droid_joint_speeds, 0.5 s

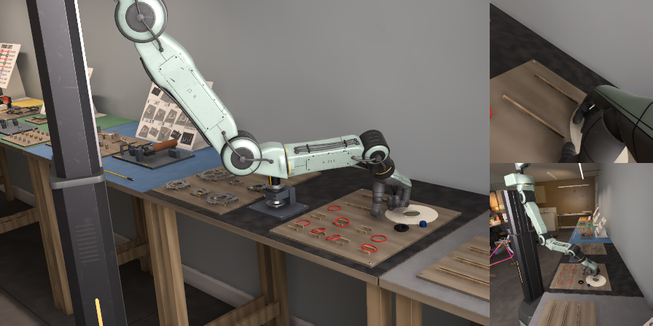R joints 9 24 69 26 -69 -40, 694 5 -1, -9 6 -99, 88 48 -5, 22, tips 22 28 128, 23 84 129, 8 52 89, -14 48 79. Torso joints 751. Base. Camera -66 -1510 691, 22 93 -29, 96 -26 -8

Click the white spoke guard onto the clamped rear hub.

[0.00, 0.00, 0.03, 0.00, -0.02, 0.01, 0.87, 0.001, 0.011, 0.001, 0.001, -0.012, 0.001, -0.001, 0.000, -0.006, 0.001, 0.000, -0.003, 0.000, 0.000, 0.000, 0.000]
